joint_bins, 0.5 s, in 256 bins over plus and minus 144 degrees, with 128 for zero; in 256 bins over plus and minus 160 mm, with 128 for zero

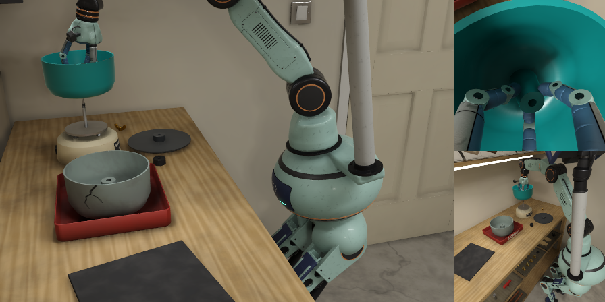R joints 18 24 60 3 72 36, 586 -183 260, 23 -8 -97, 56 -80 19, 30, tips 0 -22 146, 19 11 146, -22 13 146. Torso joints 209. Base. Camera 568 1246 585, -26 -89 -38, -96 28 0

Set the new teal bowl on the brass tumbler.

128 128 134 128 122 128 28 128 128 128 128 128 128 128 128 128 128 128 128 128
